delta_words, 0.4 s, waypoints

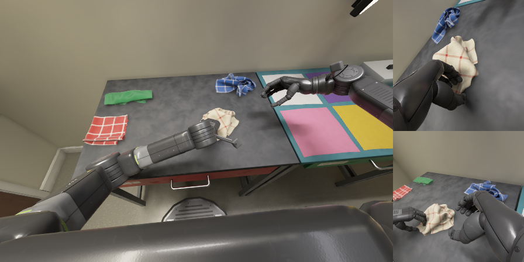R 284 417 422, -71 64 -29, -39 -1 92, 47, tips 15 16 124, 21 77 125, 4 78 126, -12 78 121, -27 80 109. L 68 556 328, 2 100 4, -32 4 -95, 29, tips 15 -27 124, 21 -70 125, 4 -71 125, -13 -68 122, -28 -70 110. Base. Head -5 56. Camera 1411, 0 84 55, 100 0 0

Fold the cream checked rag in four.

R down 1 away 1 close 1t500500500i500500500m500500500r500499501l500500500 L right 2 down 1 away 5 tipaway 0 close 17t500489498i500507499m500505499r500504500l500505500 B500499500 E501500
